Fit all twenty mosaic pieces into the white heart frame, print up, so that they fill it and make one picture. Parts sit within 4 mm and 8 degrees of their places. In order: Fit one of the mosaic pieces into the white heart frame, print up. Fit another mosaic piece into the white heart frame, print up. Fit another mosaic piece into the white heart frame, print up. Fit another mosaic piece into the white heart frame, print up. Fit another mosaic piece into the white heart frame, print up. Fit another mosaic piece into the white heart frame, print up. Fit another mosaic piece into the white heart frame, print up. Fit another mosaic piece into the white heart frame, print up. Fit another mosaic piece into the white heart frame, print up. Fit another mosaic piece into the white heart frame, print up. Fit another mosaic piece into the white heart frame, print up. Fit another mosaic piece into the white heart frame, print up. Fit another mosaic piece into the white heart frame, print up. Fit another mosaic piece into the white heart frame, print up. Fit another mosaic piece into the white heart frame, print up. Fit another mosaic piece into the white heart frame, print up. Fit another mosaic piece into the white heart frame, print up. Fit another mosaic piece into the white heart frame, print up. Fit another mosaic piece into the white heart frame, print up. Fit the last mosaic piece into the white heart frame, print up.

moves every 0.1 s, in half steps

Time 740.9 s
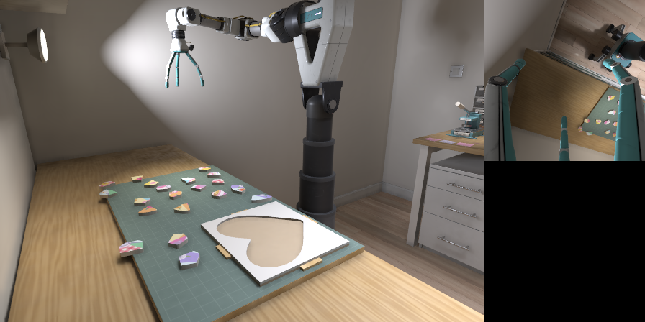C516 R428510611500600500544500410175t500404700i583548700m417548700e505444660

R502496499
B499504500
B497514500
R506496495 B495527499
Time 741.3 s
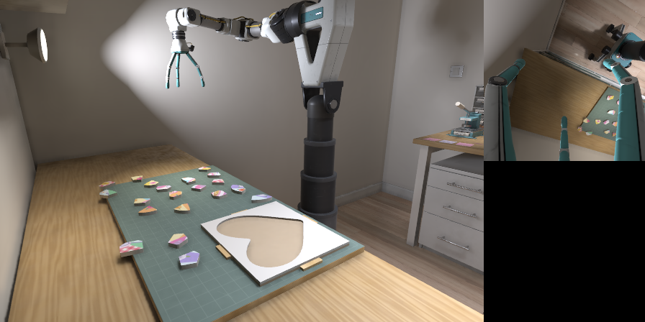C516 R429511609501600499544499410175t500404700i583548700m417548700e507444658

B493540499
B491551499
B490558499
B490560499
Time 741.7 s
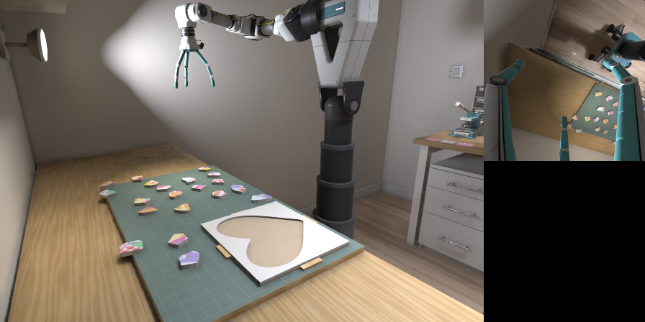C516 R445510589500600500544500410175t500404700i583548700m417548700e519444641

B489559499
B490555499
B491548499
B493538500
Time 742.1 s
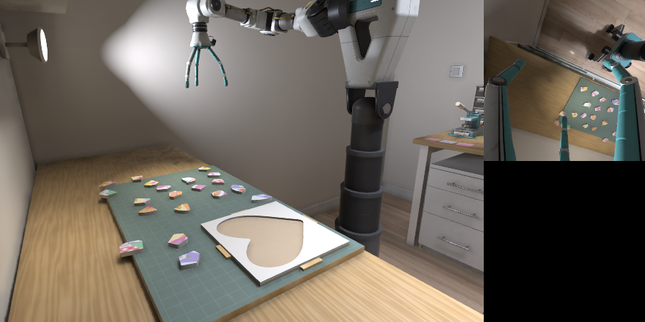C516 R458509571500600500543501410175t500404700i583548700m417548700e535444621

B495527500
B497515500
hold
hold
